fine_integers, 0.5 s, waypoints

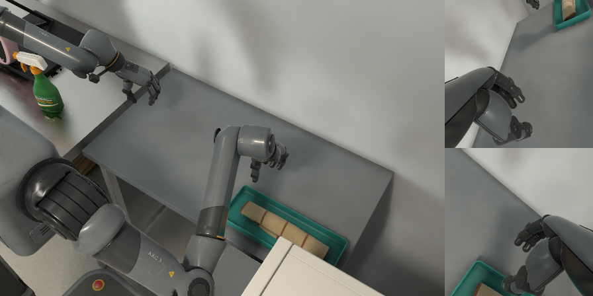R 534 -345 133, -14 -1 -99, 99 6 -14, 56, tips 17 10 124, 27 83 125, 6 83 125, -16 83 121. L 529 97 136, 0 -1 -100, -59 80 -1, 34, tips 17 -21 123, 26 -72 125, 6 -72 124, -15 -72 121. Base. Camera -105 -698 1131, 50 38 -78, 60 -80 0
53377,-34490,13296,-20910,-22138,1586,5612,1705,1036,12394,2684,8289,12457,560,8308,12488,-1585,8337,12089,52901,9725,13640,-9817,29828,-188,3443,1681,-2097,12330,2578,-7170,12460,560,-7211,12444,-1486,-7233,12078,0,0,0

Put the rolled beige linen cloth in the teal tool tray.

done
